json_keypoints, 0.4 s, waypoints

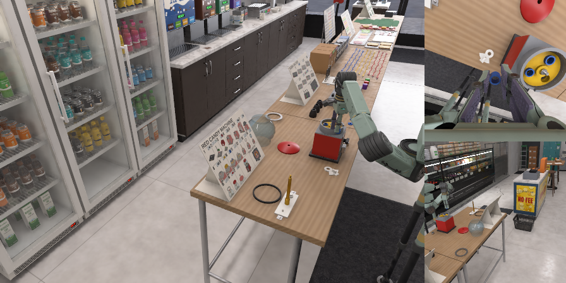R 564 -30 235, 0 0 -100, 38 -93 0, 22. Base. Camera 409 1404 998, 44 -73 -53, -87 -50 -3
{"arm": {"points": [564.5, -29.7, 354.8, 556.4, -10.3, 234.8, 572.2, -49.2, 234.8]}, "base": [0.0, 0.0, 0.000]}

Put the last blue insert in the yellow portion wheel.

{"arm": {"points": [581.1, -118.0, 376.8, 569.9, -107.4, 256.7, 592.4, -129.1, 256.8]}, "base": [-0.2, 0.2, 0.000]}
